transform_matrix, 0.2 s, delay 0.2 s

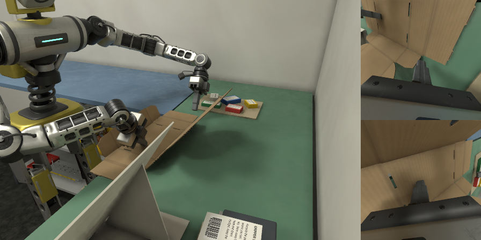R 388 94 16, -6 58 -81, -9 81 59, 0. L 437 381 60, 16 -57 -81, -4 81 -58, 0. Base. Camera 943 -540 511, -48 76 -44, 85 53 0
right matrix: -0.995 -0.086 -0.055 0.388 -0.102 0.806 0.583 0.094 -0.006 0.586 -0.810 0.016; gripper: 0.000
left matrix: -0.987 -0.042 0.156 0.437 -0.124 0.815 -0.566 0.381 -0.103 -0.578 -0.809 0.060; gripper: 0.000
base: 0.000 0.000 0.000

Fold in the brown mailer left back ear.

right matrix: -0.995 -0.083 -0.057 0.388 -0.101 0.816 0.570 0.093 -0.001 0.573 -0.820 0.007
left matrix: -0.977 -0.010 0.215 0.483 -0.170 0.648 -0.743 0.346 -0.132 -0.762 -0.634 0.022
